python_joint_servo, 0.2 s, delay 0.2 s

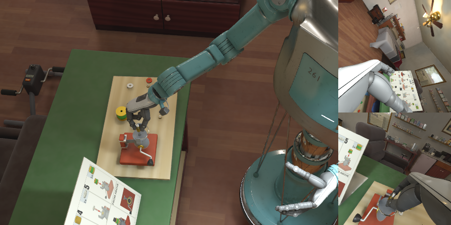R joints 20 24 -7 99 2 -80 67, 534 -364 974, 25 19 -95, 60 -80 0, 1, tips 16 35 125, 16 59 126, 6 44 68. L joints -29 3 -11 133 19 -17 91, 379 114 1091, 63 -76 17, -76 -54 37, 96, tips 15 12 123, 21 -106 124, 4 -106 125. Torso joints 431. Camera 854 301 2159, -31 -45 -84, -78 63 -6
right.servo_j([0.346, 0.427, -0.124, 1.725, 0.026, -1.402, 1.177])
right.gripper.move(0.001)
right.move_thumb(0.016, 0.035, 0.125)
right.move_index(0.016, 0.059, 0.126)
right.move_middle(0.006, 0.044, 0.068)
left.servo_j([-0.514, 0.049, -0.187, 2.317, 0.337, -0.293, 1.587])
left.gripper.move(0.096)
left.move_thumb(0.015, 0.012, 0.123)
left.move_index(0.021, -0.106, 0.124)
left.move_middle(0.004, -0.106, 0.125)
torso.move(0.431)

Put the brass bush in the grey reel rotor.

right.servo_j([0.314, 0.421, -0.146, 1.659, 0.004, -1.306, 1.211])
right.gripper.move(0.000)
right.move_thumb(0.017, 0.041, 0.124)
right.move_index(0.017, 0.053, 0.124)
left.servo_j([-0.514, 0.049, -0.187, 2.318, 0.336, -0.294, 1.587])
